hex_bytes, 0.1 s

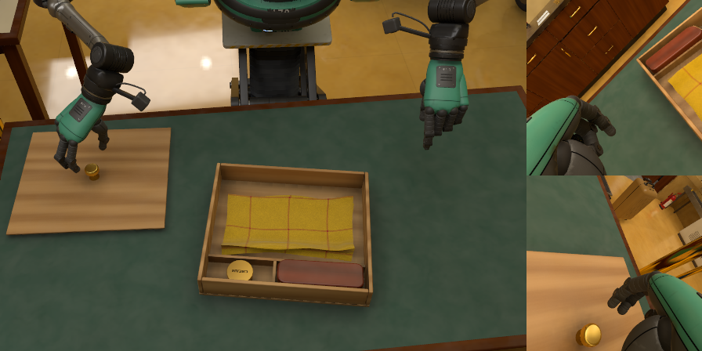R -361 926 809, -9 99 7, -67 0 -74, 58, tips 15 10 125, 24 84 126, 7 84 125, -10 40 66, -21 39 60. L 307 817 779, 1 100 0, 8 0 100, 38, tips 15 -10 124, 15 -83 125, 6 -43 74, -10 -41 66, -21 -39 60. Base. Camera 1008, 0 78 63, 100 0 0

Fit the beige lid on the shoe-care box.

7FA8038118008008006338008008008008008008008008008008008008008008007E881B7EC8008008009A2800800800800800800800800800800800800800800800800800800
